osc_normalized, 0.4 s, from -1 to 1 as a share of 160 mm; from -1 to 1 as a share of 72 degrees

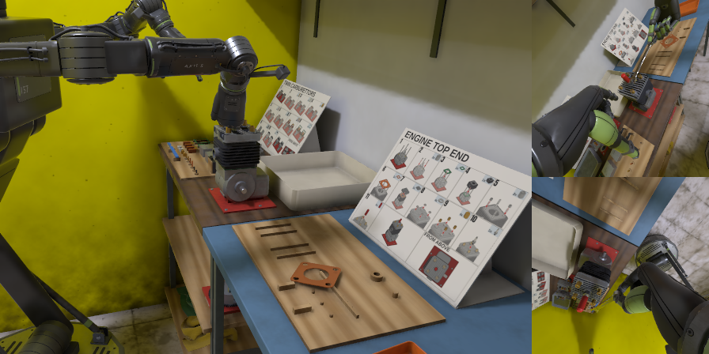R 585 26 303, -21 94 -28, -2 -29 -96, 0, tips 16 44 123, 16 53 125, 7 45 63, -10 43 55, -22 42 51. L 410 251 355, 0 -1 -100, -98 21 0, 72, tips 15 12 123, 15 -105 124, 6 -44 75, -10 -40 66, -21 -39 60. Base. Camera 705 -1100 559, -2 94 -35, 100 4 4

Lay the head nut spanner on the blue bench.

[-0.028, -0.081, -0.008, 0.011, -0.006, -0.035, 1.00, 0.000, 0.000, 0.000, 0.000, 0.000, 0.000, 0.000, 0.000, 0.000, 0.000, 0.000, 0.000, 0.000, 0.000, 0.000, 0.001, 0.004, -0.001, 0.000, 0.000, 0.000, -0.49, 0.000, 0.000, 0.000, 0.000, 0.000, 0.000, 0.000, 0.000, 0.000, 0.000, 0.000, 0.000, 0.000, 0.000, 0.000, 0.000, 0.000, 0.000]
